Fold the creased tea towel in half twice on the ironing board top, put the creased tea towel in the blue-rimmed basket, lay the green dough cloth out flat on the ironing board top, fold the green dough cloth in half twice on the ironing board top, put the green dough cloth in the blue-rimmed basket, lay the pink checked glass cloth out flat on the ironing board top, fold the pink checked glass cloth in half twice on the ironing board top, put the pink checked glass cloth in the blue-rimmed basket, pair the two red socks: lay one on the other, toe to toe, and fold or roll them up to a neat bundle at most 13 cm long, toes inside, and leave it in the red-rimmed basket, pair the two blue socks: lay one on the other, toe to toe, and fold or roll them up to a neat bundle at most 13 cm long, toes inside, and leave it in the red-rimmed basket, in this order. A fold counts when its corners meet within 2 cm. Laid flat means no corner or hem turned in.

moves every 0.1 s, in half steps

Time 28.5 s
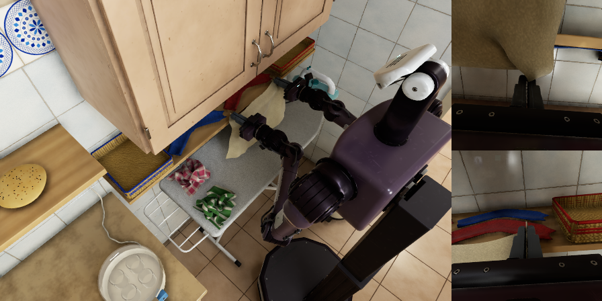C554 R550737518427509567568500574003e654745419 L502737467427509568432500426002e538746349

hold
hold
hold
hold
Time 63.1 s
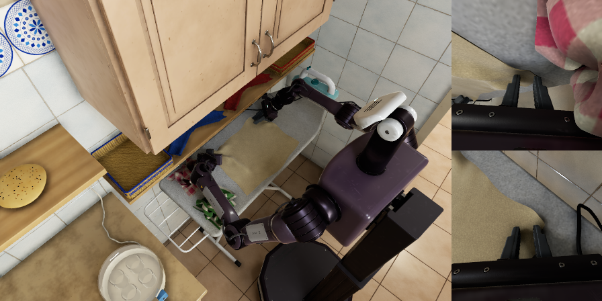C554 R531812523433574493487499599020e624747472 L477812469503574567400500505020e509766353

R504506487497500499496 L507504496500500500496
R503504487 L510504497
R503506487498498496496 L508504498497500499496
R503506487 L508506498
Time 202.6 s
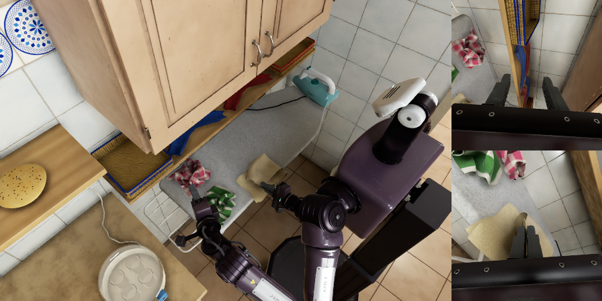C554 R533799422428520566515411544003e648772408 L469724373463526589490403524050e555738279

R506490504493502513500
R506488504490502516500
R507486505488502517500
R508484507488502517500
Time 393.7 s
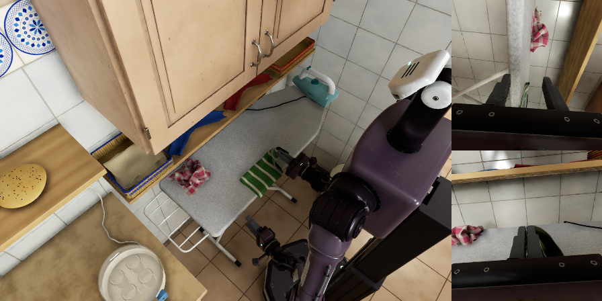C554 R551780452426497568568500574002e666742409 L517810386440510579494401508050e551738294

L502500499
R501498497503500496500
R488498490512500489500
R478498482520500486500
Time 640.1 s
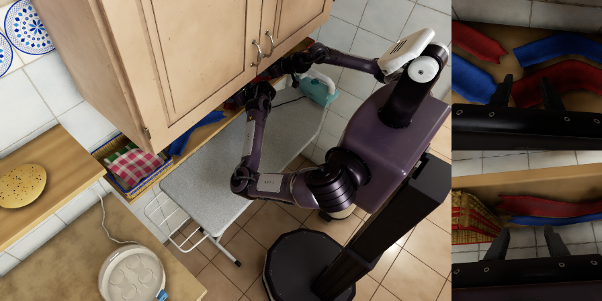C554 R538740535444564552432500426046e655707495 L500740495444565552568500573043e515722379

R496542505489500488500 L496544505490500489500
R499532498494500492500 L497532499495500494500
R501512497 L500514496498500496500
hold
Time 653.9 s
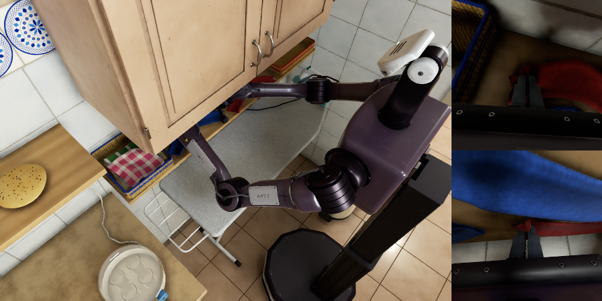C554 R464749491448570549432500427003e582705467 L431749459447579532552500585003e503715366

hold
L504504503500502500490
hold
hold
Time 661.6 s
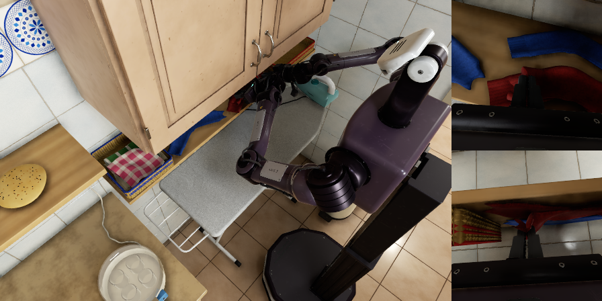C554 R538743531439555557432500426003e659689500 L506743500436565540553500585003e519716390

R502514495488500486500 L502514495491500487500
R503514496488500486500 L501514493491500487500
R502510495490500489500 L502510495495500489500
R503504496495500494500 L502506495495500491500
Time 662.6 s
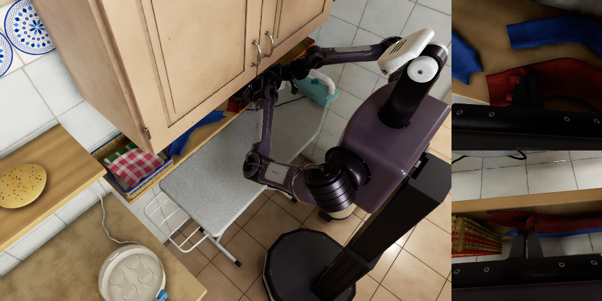C554 R538746531444566551432500426003e654689501 L507746499443574535553500585003e524720391

R498498496 L495498496
hold
L497498495
R500498496
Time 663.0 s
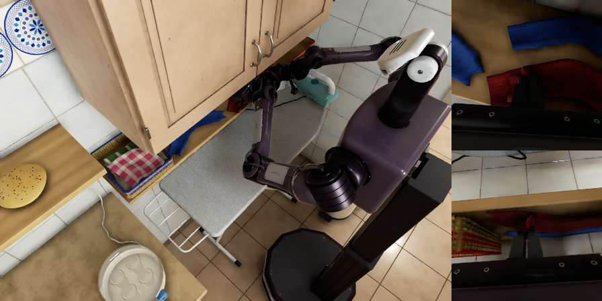C554 R538746531444566551432500426003e654689501 L506746499443574535553500585003e524720391

hold
hold
R501500497499500498500 L503500496499500498500
R501504497497500495500 L503504496497500495500
R501506497495500494500 L504508498496500493500
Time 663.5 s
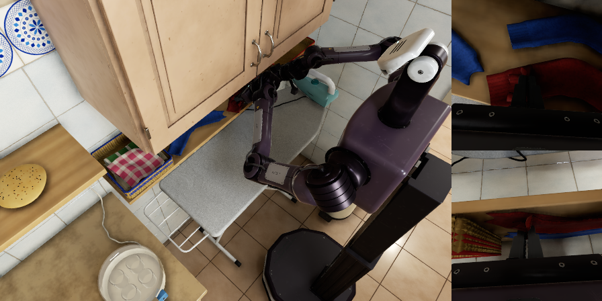C554 R538747531445567550432500426003e653689501 L506747499444576534553500585003e525721391

R501508497494500492500 L504508498495500491500
R501506497 L503506496
R501502497499500498500 L501502497499500498500
R502498495
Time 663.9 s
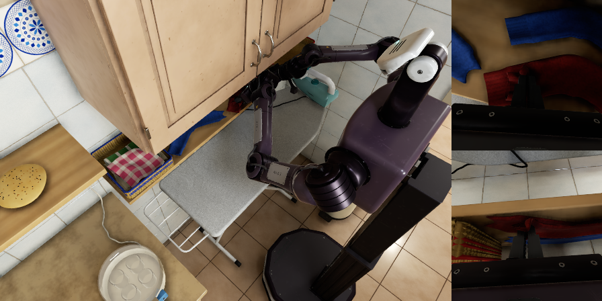C554 R538748531448570548432500426003e651689502 L507748500448579533552500585003e527721392

hold
L500498496
hold
R501500497
R501502497 L500500496
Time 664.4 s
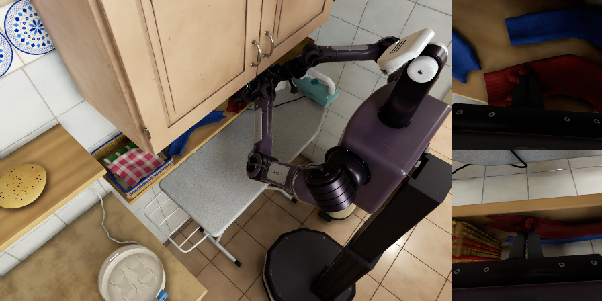C554 R538748531448570548432500426003e651689502 L507748500448579533552500585003e527721392

R501502497
R501504497
hold
R501504497
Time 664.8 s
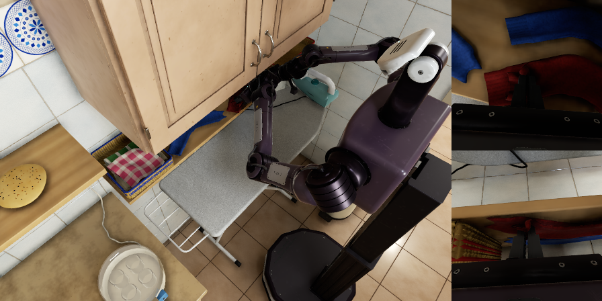C554 R538749531448570548432500426003e651690502 L507748499448579533552500585003e527721392

hold
R501504497499500498500
hold
hold
R501498497500500500500
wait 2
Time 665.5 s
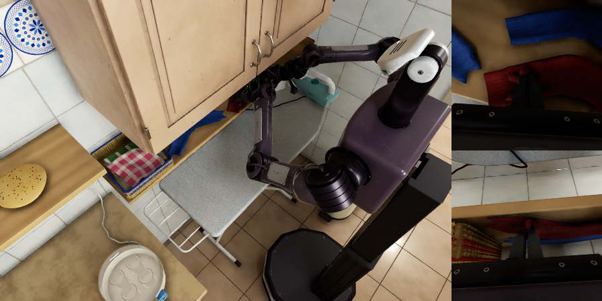C554 R538749531448570548432500426003e652690502 L507748500448579533552500585003e527721392

hold
hold
R501498497
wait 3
R500498496500500500510 L500498496500500500510
R500498496500500500507 L500498496500500500507
hold
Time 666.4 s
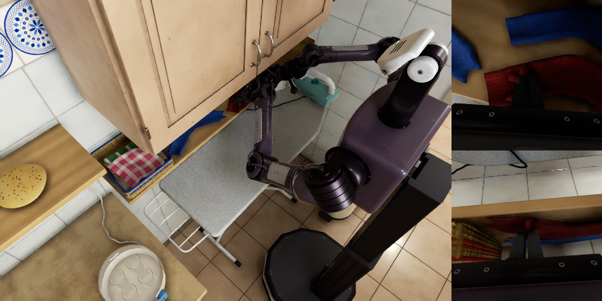C554 R538748531448570548432500426011e652690502 L507748499448579532552500585004e527721392

hold
hold
R501498497500500500497
hold
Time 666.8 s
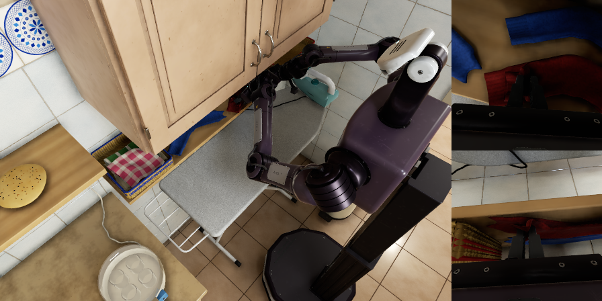C554 R538748531448570548432500426005e652690502 L507748499448579532552500585009e527721392

R501498497500500500505
hold
hold
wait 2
R501500497 L500498496500500500503
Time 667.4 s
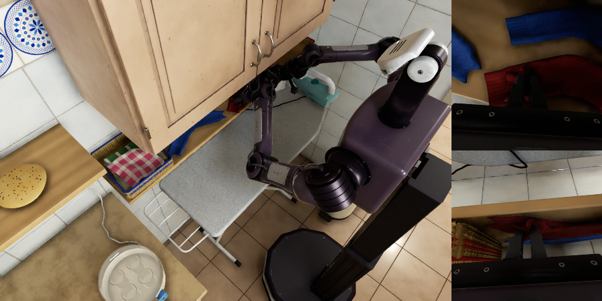C554 R538748531448570548432500426010e652690502 L507748499448579532552500585009e527721392

R502504499 L499498494
R503506501502500499507 L498500492500500500508
R504504500 L496500493
R504504500499500498505 L497498495500500500512
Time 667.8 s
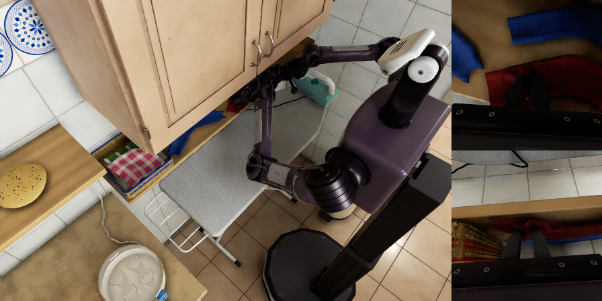C554 R539749531447570548432500426017e652690501 L506748498447579532552500585017e527722392

L497498495
R504504500499500498504 L499498494500500500505
R505504502 L498498492
R505504502500500500505 L496498493500500500504
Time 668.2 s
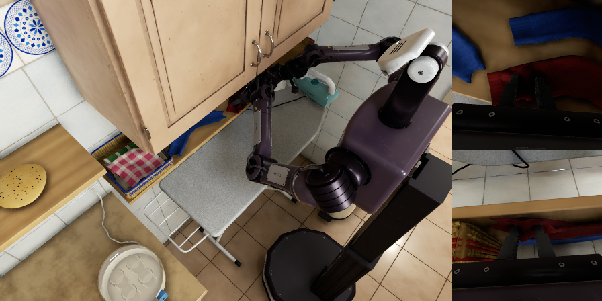C554 R539749532448570548432500426026e652689501 L506748498448579532552500585026e526722391

R505504502 L496500493
R505504502499500498505 L499500494500500500505
R505504502 L498498492
R505504502499500498504 L496498493500500500504
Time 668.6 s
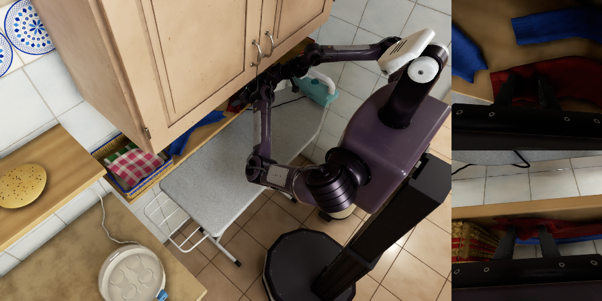C554 R540749533447570548432500426035e653689501 L505748497448579532552500585035e526722390

R506504504 L496498493
R506504504502500499505 L496498493502500499505
R507504501 L496500493
R507504501499502498500 L498500492
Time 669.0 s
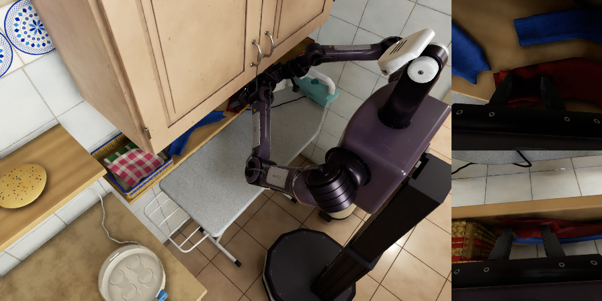C554 R541749534447570548433500426044e654689501 L504748496448579533553500585044e526723389

R505504502 L498498492
R504504500
R504504500 L500500496
hold
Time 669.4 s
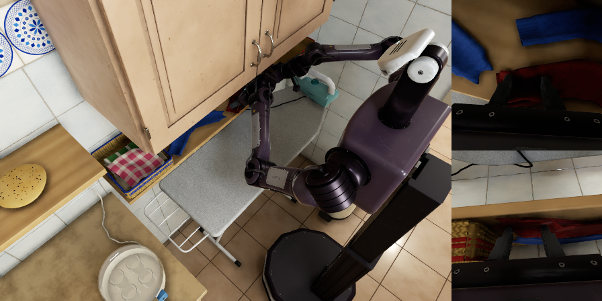C554 R541749534448570548432500427044e654689501 L504748495448579533553500585044e526723389

hold
hold
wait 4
R504504495 L503502496
R506504495 L505502493
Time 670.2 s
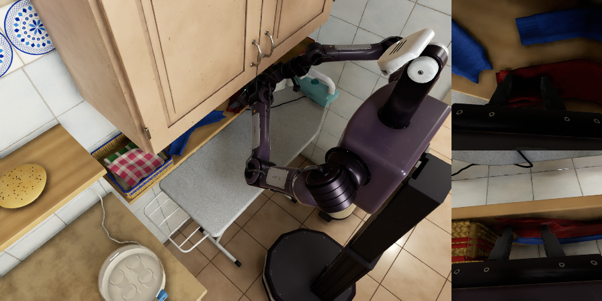C554 R542749534448570548432500427044e655689501 L504749495448579533553499585044e526724389

R509504491 L506500490
R511504490 L508502489
R512504487 L507500487
R512504487 L507500487
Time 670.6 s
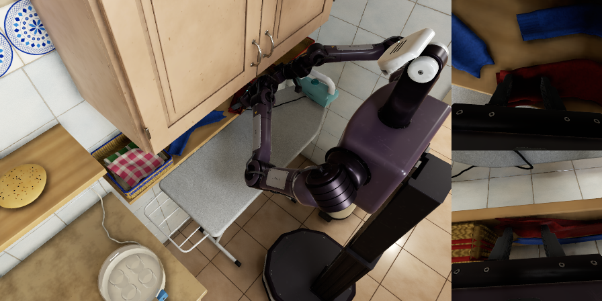C554 R543749533448570548432500427044e656688501 L506749493448579533553499585044e526725387

R512504487 L509502487
R512504487 L509500487
R513504486 L512500487
R513504486 L513502486
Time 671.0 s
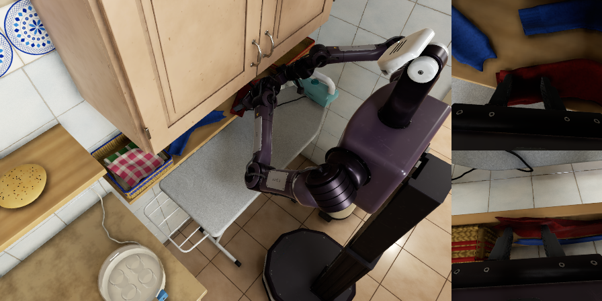C554 R545749531448570548432500427044e658688500 L509749491448579533553499585044e526726386

R513504486 L512500485
R513504486 L509500487
L505500493
hold
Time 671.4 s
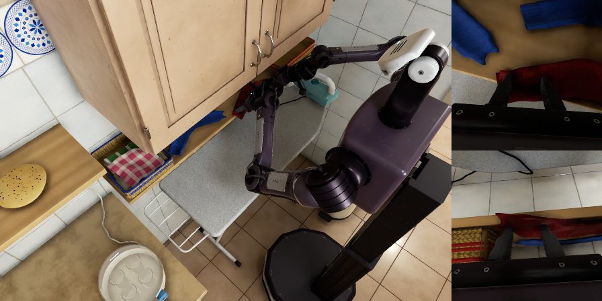C554 R547749529448570548432500427044e660688500 L510749490448579533553500585044e526727384

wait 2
L500500496
hold
L499500498
L496500500
L495500503
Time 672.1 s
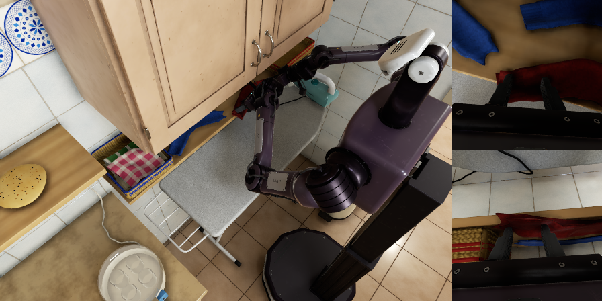C554 R547749529448570548432500427044e660688500 L510749490448579533553500585044e526727385

L493500504
L493500504
hold
L497500499
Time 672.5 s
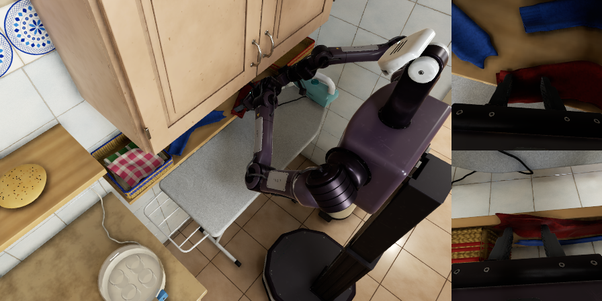C554 R547749529448570548432500427044e660688500 L509749491448579532552500585044e526726385

hold
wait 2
R504494494503500501500 L499490498502500504500
R505484493504500503500 L501480497505502509500
R504474494505500506500 L503472496508502512500
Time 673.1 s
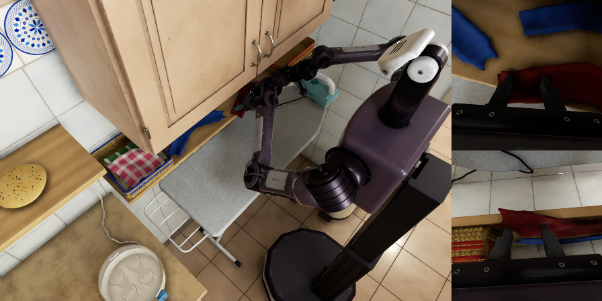C554 R548748529447569549432500427044e661687500 L509747491445577534553500585044e524725385

R503470492506500508500 L504470494508502512500
R506478490505502509500 L503472492507502510500
R507488492502506513500 L501478493506504508500
R509494491499508516500 L502484495505504506500
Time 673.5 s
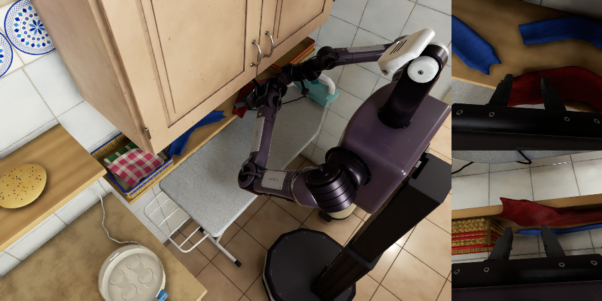C554 R549743528443563552430497428044e666686498 L510742490441570539555500584044e520723383

R508496489497510517500 L501484493503504505500
R512496487496514518500 L500482491503506505500
R512494485494516523500 L496484488505508506500
R514496484495516525500 L495484485505508506500
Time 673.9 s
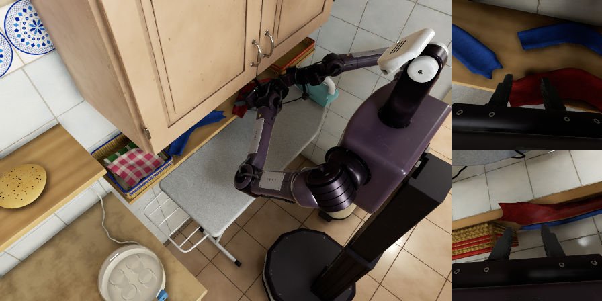C554 R551743526440556556425484436044e671686496 L509738489439566544559500581044e516722380

R515496481495516525504 L492484484505506506500
R516496483495516525500 L490486485505506506500
R515496486495516525500 L490488485505508506500
R513496486493518526500 L490488485505508506500
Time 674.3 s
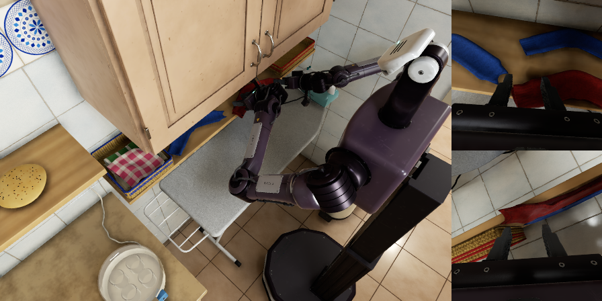C554 R555742522437547562422466447048e675686494 L507735486439561550563500578044e512721375

R512496487493518526500 L488490486505508506500
R510496488495516525500 L488490486505508506500
R511496490495516525500 L488490486505506506500
R507496492491516527500 L489492488505508504500
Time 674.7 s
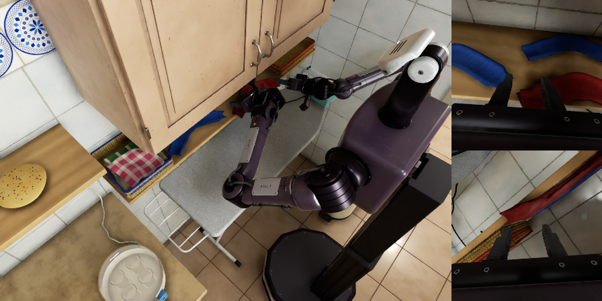C554 R557741521437539568425448459048e674689494 L505733484439556556567500574044e507718370

R505498493487514527500 L491494487501508502500
R505500493486512525500 L491492487501508502500
R505500493486512525503 L489494488501508502500
R503502492487512527500 L489494488503508501500
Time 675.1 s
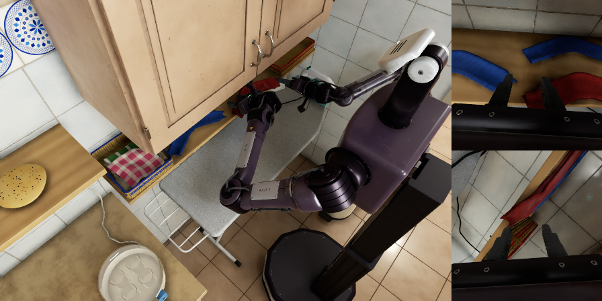C554 R558742520437534570433430473048e673692493 L502732482442555560572500569044e505719365

R503502492489510526500 L488494486503508501500
R504502494488510524500 L488494486501508502500e504512478
R504500494486512525500 L488494486501508502500e507514478
R504502494486512525500 L488494486503508501500e503508479
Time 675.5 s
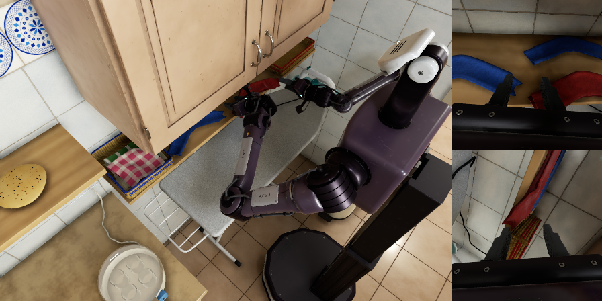C554 R559742519437528572447416487051e672696493 L500731479445554564576500565044e506721359

R504502494487512527500e485516501 L488492486503508501500e501504479
R504502494487512527500 L489496488501510502500e502504481
R502502495486510525500 L488496486501508502500e500504482
R502504495486510525500 L488496486503508501500e500504482
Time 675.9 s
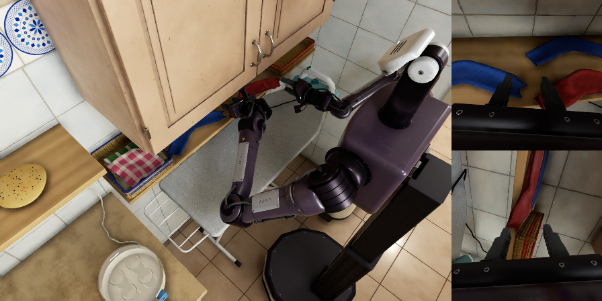C554 R560743518438524574465406500051e669700493 L497730477449552568580500560044e506722354

R504502495486512525500 L489494488503510501500e502504481
R504502495486512525500 L489496488501508502500e500502482
R504502495486512525500 L489496488503508501500e501500484
R502502495487512527500 L489496488502508499500e498500483
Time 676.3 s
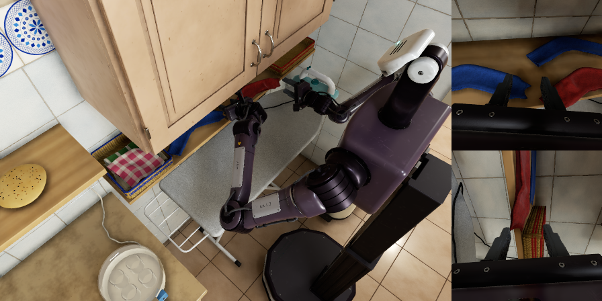C554 R560744518440520577485402514051e667704492 L495729475453551573584500554044e506722349

R503502496487512527504 L489496488500508500500e499498485
R503502496486510525500 L489496488501508502500e499498485
R503500496486510525500 L492498488501508502500
R503502496486508525500 L492496488500508500500
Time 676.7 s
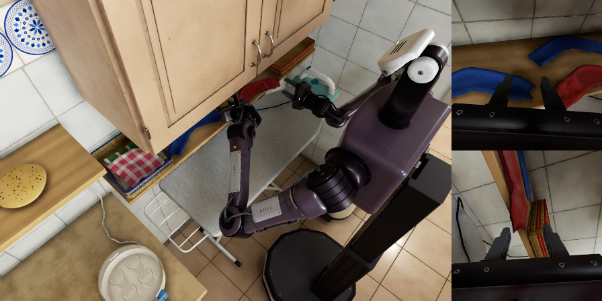C554 R561745518443517580506403525051e664708490 L492729473458550576587500549044e505722345

R501502497486506525500 L489496488500506500500
R500500496485506528500 L487498488502506499500
R502500495485506528500e503518487 L487498488502506499500
R503500496484506526500e509522482 L487498488500506500500
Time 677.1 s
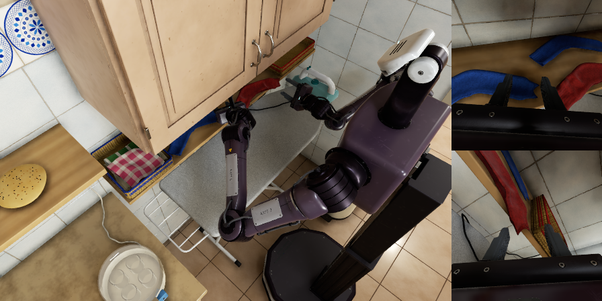C554 R561746518443515581528411535055e665711489 L489729471462550578590500544044e505721342

R503500496485506523500 L489498488500506500500
R501500497492504515500e502514490
hold
hold
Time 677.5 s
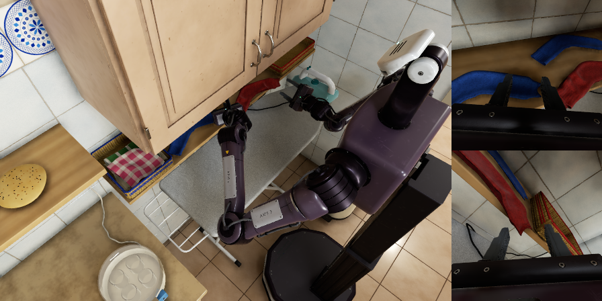C554 R561746518444514582539417540055e666714486 L488728470464550579591500542044e504720340

hold
L501498497
hold
R503498496
hold
R504498498
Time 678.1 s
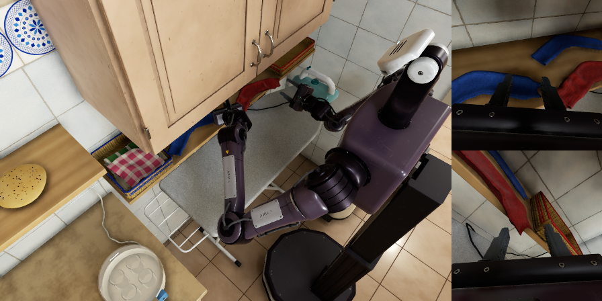C554 R561746518444514582539417540055e666714486 L488728470464550579591500542044e504720340

hold
hold
hold
R501498497493502513500e503510492 L495498494500502500500
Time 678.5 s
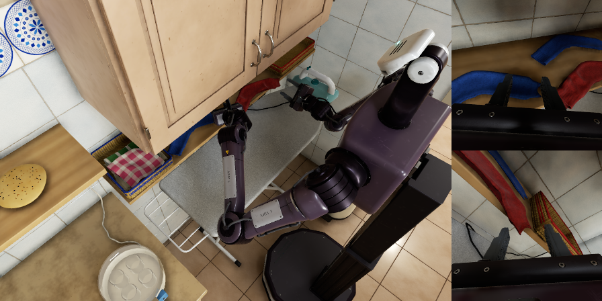C554 R561746518444514582540418541055e666714486 L488728470464550579591500542044e504720340

R501500497487506522500e504520482 L490498489500506500500
R502502495484506526500e504524478 L490498489500508500500
R502500495485506528500 L490496489500506500500
R503500496485506528500e501518484 L490496489500506500500
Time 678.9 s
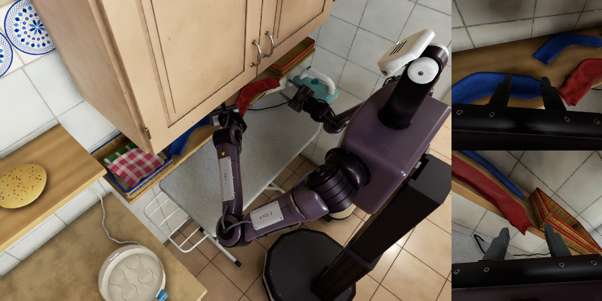C554 R561746518445512583558433547055e667718482 L485728468468550580593500537044e503719338

R502500499485506528500 L491498491500506500500
R501500497484506526500e499518485 L493500495500506500500
R504500498486506525500e501520479 L495498494501506502500
R504500498487506527500 L497496495501506502500
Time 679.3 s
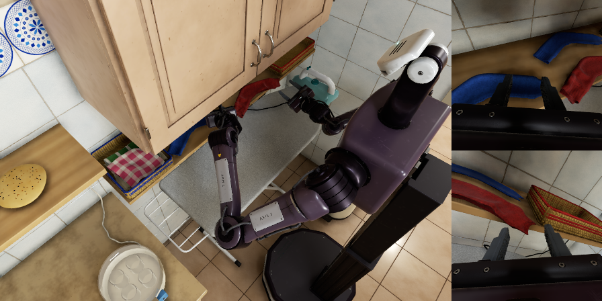C554 R562747518447511584572453551055e668722478 L483728467471550582594500533044e503718336

R503500496485506528500 L500498496500506500500
R501500497484506526500 L500500496500504500500
R502500499484504526500
R502500499484504526500 L502498499500502500500
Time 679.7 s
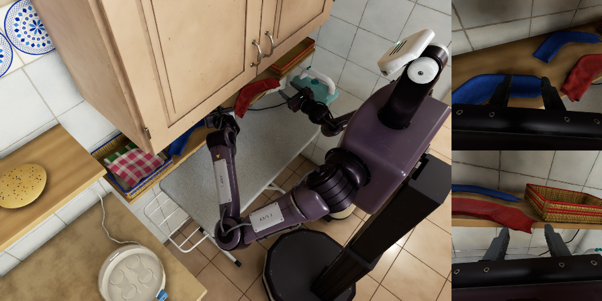C554 R562747518448510585581475553055e668724476 L483728466474550583595500530044e503717335

R502500499484504526500
R502500499484502526500
R501500497484502526500
R502500499485504528500
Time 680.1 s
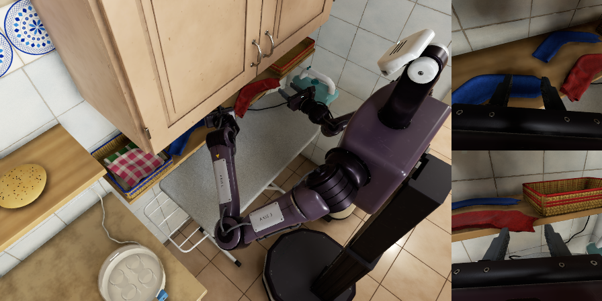C554 R562747518448510585585499552055e668725475 L483728466474550583596500530044e502717335

R502500499485504528500
R501500497484502526500
R502498499482502527500
R502498499482504527500
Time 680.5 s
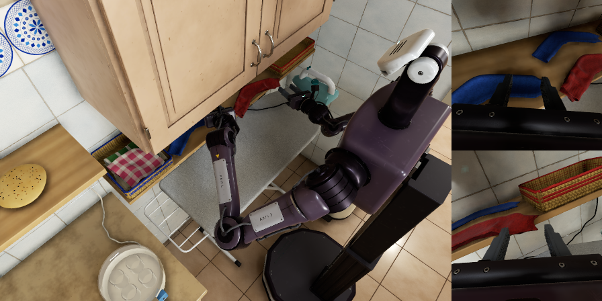C554 R562747518448511585584524548055e669726473 L483728466474550583596500530044e502717335

R502500499484504526500e496502500
R500500500484504526500
R500500500484502526500
R502500499484502526500
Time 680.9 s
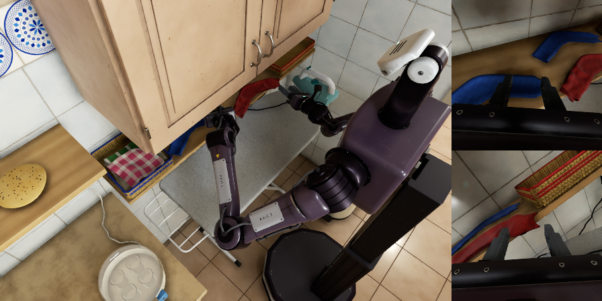C554 R561748518448511585578547542055e669726473 L483728467474550583596500530044e502717335

R502498499485504528500
R500500500485504528500
R500502500484502526500
R500500500484502526500
